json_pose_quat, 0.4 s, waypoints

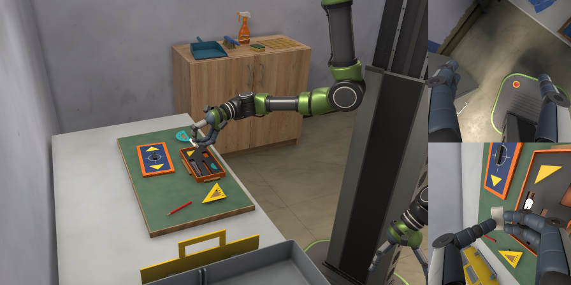R 353 -492 889, 65 -29 -70, -73 0 -68, 9, tips 0 -13 129, 12 13 130, -12 13 131. L 209 214 688, 40 27 -88, 24 -95 -19, 126, tips 0 75 145, 12 -74 147, -12 -74 147. Camera 1112 374 1555, -61 -62 -50, -71 70 0
{"right": {"position": [0.353, -0.492, 0.889], "rotation": [0.161, -0.612, 0.690, -0.352], "gripper": 0.009, "thumb": [0.000, -0.013, 0.129], "index": [0.012, 0.013, 0.130], "middle": [-0.012, 0.013, 0.131]}, "left": {"position": [0.209, 0.214, 0.688], "rotation": [0.119, -0.964, -0.096, -0.218], "gripper": 0.126, "thumb": [0.000, 0.075, 0.145], "index": [0.012, -0.074, 0.147], "middle": [-0.012, -0.074, 0.147]}}

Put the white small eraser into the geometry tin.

{"right": {"position": [0.282, -0.516, 0.851], "rotation": [0.038, -0.565, 0.814, -0.130], "gripper": 0.000, "thumb": [0.000, -0.011, 0.128], "index": [0.012, 0.012, 0.129], "middle": [-0.012, 0.010, 0.129]}}
